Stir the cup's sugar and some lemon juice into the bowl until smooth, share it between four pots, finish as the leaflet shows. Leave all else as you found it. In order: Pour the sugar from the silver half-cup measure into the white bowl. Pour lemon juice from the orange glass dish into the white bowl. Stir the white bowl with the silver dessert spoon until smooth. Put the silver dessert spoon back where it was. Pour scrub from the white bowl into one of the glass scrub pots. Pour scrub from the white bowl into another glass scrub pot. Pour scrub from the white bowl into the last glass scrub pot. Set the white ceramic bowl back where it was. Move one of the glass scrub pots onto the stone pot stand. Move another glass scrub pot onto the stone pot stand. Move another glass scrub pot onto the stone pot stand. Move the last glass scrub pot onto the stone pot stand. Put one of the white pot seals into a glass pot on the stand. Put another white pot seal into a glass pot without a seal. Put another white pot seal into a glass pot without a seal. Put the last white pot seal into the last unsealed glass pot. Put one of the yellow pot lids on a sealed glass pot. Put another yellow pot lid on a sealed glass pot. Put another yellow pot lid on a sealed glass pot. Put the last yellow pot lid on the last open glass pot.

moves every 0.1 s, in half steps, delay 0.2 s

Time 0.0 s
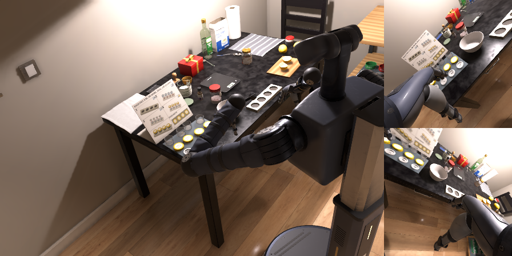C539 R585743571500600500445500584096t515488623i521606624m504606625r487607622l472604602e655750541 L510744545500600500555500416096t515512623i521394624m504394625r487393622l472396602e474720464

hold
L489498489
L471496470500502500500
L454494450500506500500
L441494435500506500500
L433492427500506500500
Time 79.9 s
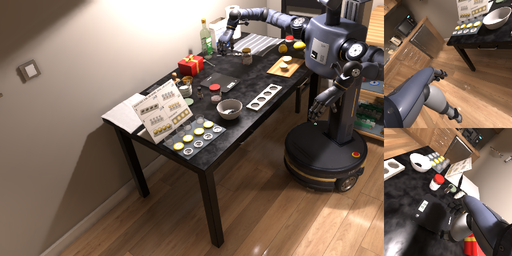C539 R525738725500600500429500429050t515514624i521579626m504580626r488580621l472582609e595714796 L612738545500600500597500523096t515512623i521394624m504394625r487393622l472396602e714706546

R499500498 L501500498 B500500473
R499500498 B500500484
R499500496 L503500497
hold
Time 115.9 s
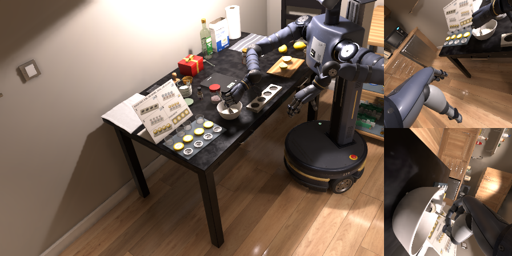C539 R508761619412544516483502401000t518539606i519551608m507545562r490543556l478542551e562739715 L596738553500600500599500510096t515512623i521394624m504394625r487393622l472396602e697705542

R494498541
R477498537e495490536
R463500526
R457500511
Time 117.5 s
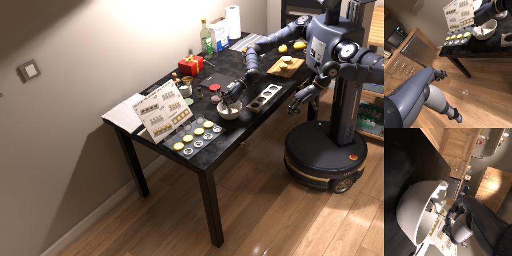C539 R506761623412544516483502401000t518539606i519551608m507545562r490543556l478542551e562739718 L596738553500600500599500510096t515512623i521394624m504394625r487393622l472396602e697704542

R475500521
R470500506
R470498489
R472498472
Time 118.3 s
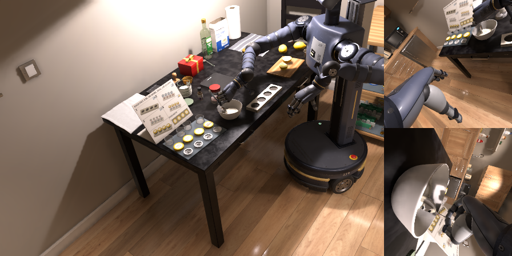C539 R497761622412545516483502401000t518539606i519551608m507545562r490543556l478542551e562737714 L595738553500600500599500510096t515512623i521394624m504394625r487393622l472396602e697705542

R556498471
R565500504e499508513
R555502535e493506543
R539500552
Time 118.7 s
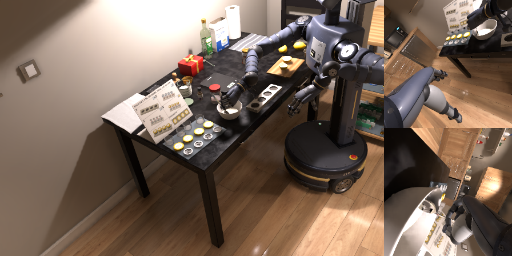C539 R506761613412544516483502401000t518539606i519551608m507545562r490543556l478542551e563739710 L596738553500600500599500510096t515512623i521394624m504394625r487393622l472396602e697705542

R514500562
R494502564
R467502554
R446500537
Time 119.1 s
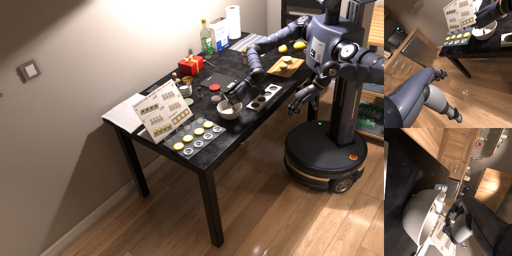C539 R512761625412544515483501401000t518539606i519551608m507545562r490543556l478542551e561740722 L596738553500600500599500510096t515512623i521394624m504394625r487393622l472396602e697705542

R439498504
R445498471
R462498450
R478498442
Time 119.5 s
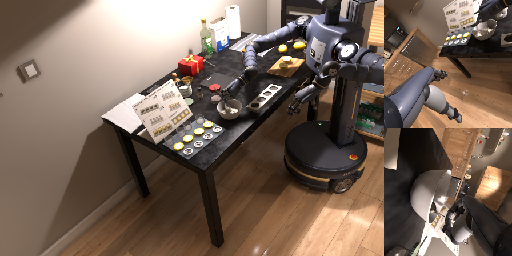C539 R503761630412544516483502401000t518539606i519551608m507545562r490543556l478542551e561739725 L596738553500600500599500510096t515512623i521394624m504394625r487393622l472396602e697705542

R502498437
R525498440e510492444
R550498462
R564498491
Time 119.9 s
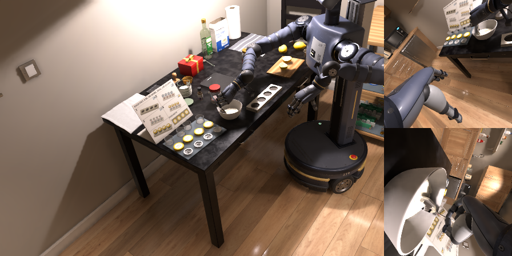C539 R499761617412545516483502401000t518539606i519551608m507545562r490543556l478542551e563737709 L595738553500600500599500510096t515512623i521394624m504394625r487393622l472396602e697705542

R562502523
R547500544
R524500558
R502502564
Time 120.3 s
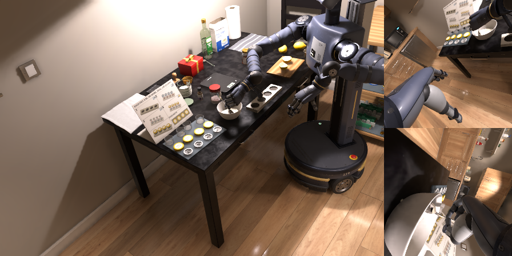C539 R510761615412544516483502401000t518539606i519551608m507545562r490543556l478542551e563739711 L596738553500600500599500510096t515512623i521394624m504394625r487393622l472396602e697705542

R476502558
R454498545e493486543
R441498518
R438500485
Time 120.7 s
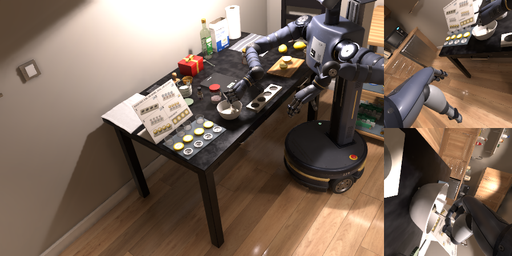C539 R511761628412544516483502401000t518539606i519551608m507545562r490543556l478542551e562740724 L596738553500600500599500510096t515512623i521394624m504394625r487393622l472396602e697705542

R454500458
R472498447
R488496464
hold
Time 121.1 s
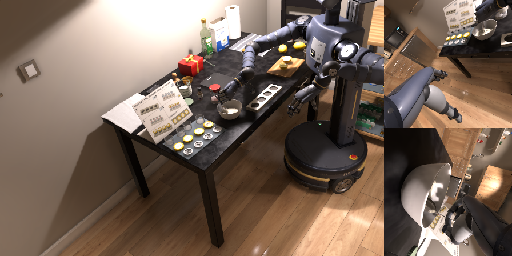C539 R498762625412545516483502401000t518539606i519551608m507545562r490543556l478542551e561737717 L595738553500600500599500510096t515512623i521394624m504394625r487393622l472396602e697705542

hold
R501500502
hold
hold
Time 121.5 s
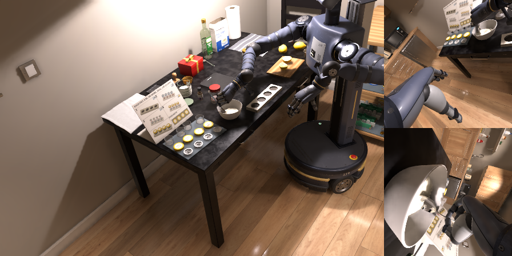C539 R497761622412544516483502401000t518539606i519551608m507545562r490543556l478542551e561737716 L596738553500600500599500510096t515512623i521394624m504394625r487393622l472396602e697705542

hold
hold
hold
R514500474
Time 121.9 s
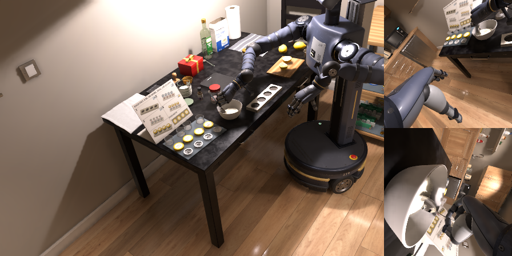C539 R497761622412544516483502401000t518539606i519551608m507545562r490543556l478542551e561737716 L596738553500600500599500510096t515512623i521394624m504394625r487393622l472396602e697705542

R530500451
R551500460
R561500490e502506499
R557498520e496506526
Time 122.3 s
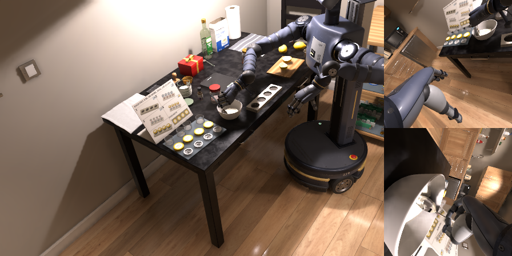C539 R501761616412544516483502401000t518539606i519551608m507545562r490543556l478542551e563738710 L596738553500600500599500510096t515512623i521394624m504394625r487393622l472396602e697705542

R543498538e494506539
R526500545
R510502547
R493500543
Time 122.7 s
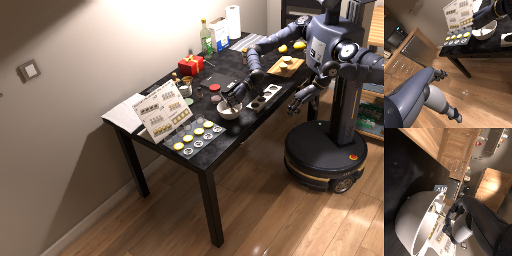C539 R512761619412544516483501401000t518539606i519551608m507545562r490543556l478542551e562739715 L596738553500600500599500510096t515512623i521394624m504394625r487393622l472396602e697705542

R479500537
R465500524
R459500511
R464498489
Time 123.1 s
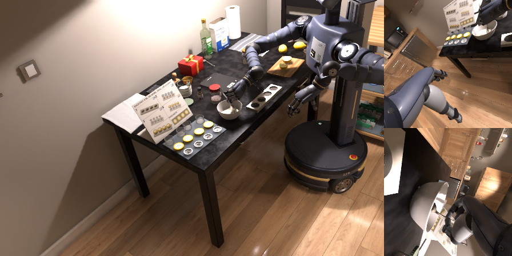C539 R511761628412544516483501401000t519539606i519551608m507545562r490543556l478542551e561740724 L596738553500600500599500510096t515512623i521394624m504394625r487393622l472396602e697705542

R472498474
R487498466
R502500468
R514500476
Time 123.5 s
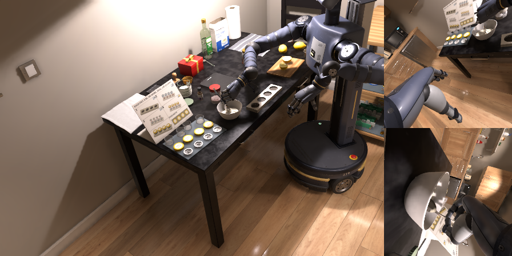C539 R503761627412544516483502401000t518539606i519551608m507545562r490543556l478542551e561739722 L596738553500600500599500510096t515512623i521394624m504394625r487393622l472396602e697705542

R521498486
R525498500e499498504
R526500514e498498515
R519500526
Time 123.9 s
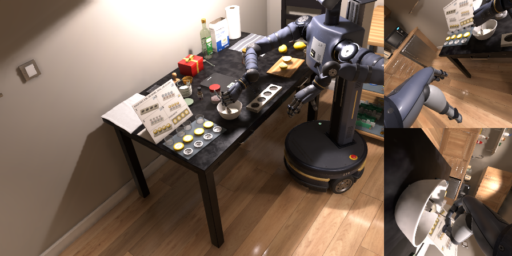C539 R505761621412545516483502401000t519539606i519551608m507545562r490543556l478542551e562739717 L596738553500600500599500510096t515512623i521394624m504394625r487393622l472396602e697705542

R507500535
R491500537
R476500535t501513492
R464500520
